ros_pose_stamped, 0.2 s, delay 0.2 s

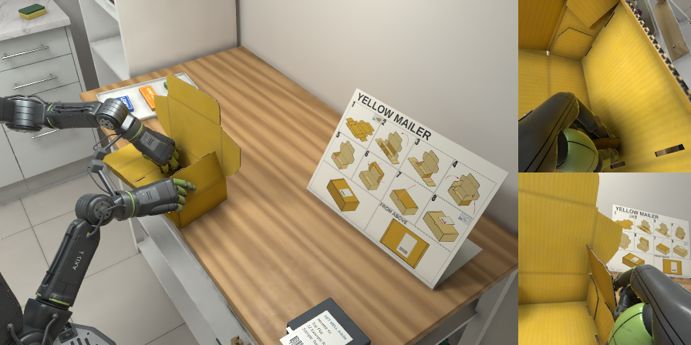R 480 -138 949, 52 35 -78, 84 -34 42, 65, tips 15 -10 123, 15 95 126, 6 44 75, -10 40 66, -22 39 60. L 539 57 880, 34 27 -90, -45 89 10, 1, tips 14 -34 125, 21 -48 125, 4 -52 124, -12 -47 121, -27 -49 109. Base. Camera 170 -977 1761, 42 64 -65, 83 -55 0
right_pose: {position: {x: 0.4795, y: -0.1379, z: 0.9489}, orientation: {x: 0.746, y: 0.575, z: 0.334, w: 0.022}}
right_gripper: {position: 0.0647}
right_thumb: {thumb_x: 0.0148, thumb_y: -0.0102, thumb_z: 0.1230}
right_index: {index_x: 0.0155, index_y: 0.0954, index_z: 0.1260}
right_middle: {middle_x: 0.0058, middle_y: 0.0435, middle_z: 0.0746}
right_ring: {ring_x: -0.0103, ring_y: 0.0401, ring_z: 0.0658}
right_little: {little_x: -0.0215, little_y: 0.0395, little_z: 0.0597}
left_pose: {position: {x: 0.5388, y: 0.0568, z: 0.8801}, orientation: {x: -0.219, y: 0.950, z: 0.097, w: 0.199}}
left_gripper: {position: 0.0012}
left_thumb: {thumb_x: 0.0142, thumb_y: -0.0338, thumb_z: 0.1254}
left_index: {index_x: 0.0210, index_y: -0.0484, index_z: 0.1250}
left_middle: {middle_x: 0.0042, middle_y: -0.0517, middle_z: 0.1243}
left_ring: {ring_x: -0.0119, ring_y: -0.0470, ring_z: 0.1209}
left_little: {little_x: -0.0271, little_y: -0.0489, little_z: 0.1087}
base: {forward: 0.0000, left: 0.0000, turn_left: 0.000}

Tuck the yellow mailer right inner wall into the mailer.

right_pose: {position: {x: 0.5025, y: -0.1409, z: 0.9473}, orientation: {x: 0.720, y: 0.608, z: 0.334, w: 0.006}}
right_gripper: {position: 0.0609}
right_thumb: {thumb_x: 0.0157, thumb_y: -0.0075, thumb_z: 0.1237}
right_index: {index_x: 0.0170, index_y: 0.0931, index_z: 0.1266}
right_middle: {middle_x: 0.0068, middle_y: 0.0436, middle_z: 0.0746}
right_ring: {ring_x: -0.0096, ring_y: 0.0397, ring_z: 0.0661}
right_little: {little_x: -0.0210, little_y: 0.0386, little_z: 0.0588}
left_pose: {position: {x: 0.5365, y: 0.0560, z: 0.8745}, orientation: {x: -0.216, y: 0.952, z: 0.100, w: 0.195}}
left_gripper: {position: 0.0000}
left_thumb: {thumb_x: 0.0141, thumb_y: -0.0481, thumb_z: 0.1212}
left_index: {index_x: 0.0199, index_y: -0.0415, index_z: 0.1221}
left_middle: {middle_x: 0.0046, middle_y: -0.0518, middle_z: 0.1238}
left_ring: {ring_x: -0.0119, ring_y: -0.0471, ring_z: 0.1209}
left_little: {little_x: -0.0273, little_y: -0.0490, little_z: 0.1087}
